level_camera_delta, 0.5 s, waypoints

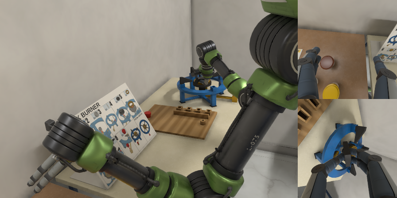R 238 535 1423, -15 64 75, -35 -75 56, 8, tips 0 -13 145, 12 12 146, -12 12 147. L -276 433 581, -59 74 31, 47 0 88, 126, tips 0 75 145, 12 -74 147, -12 -74 147. Base. Camera 719, -3 41 91, 100 8 0

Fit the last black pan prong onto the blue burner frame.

R534495510486426427492t500518492i500485493m500485493 L500500500 B500500500
